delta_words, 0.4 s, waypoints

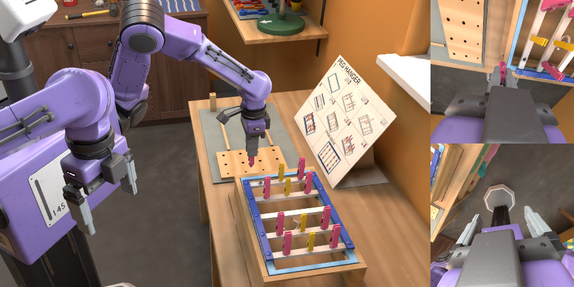R -191 486 476, 0 100 0, -51 0 -86, 94. L 88 718 915, 0 100 1, 14 1 -99, 13. Base. Camera 910, -1 60 80, 100 2 0

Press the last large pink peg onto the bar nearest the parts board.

R right 0 L right 24 up 1 near 59 tipnear 1 close 13 B500500500
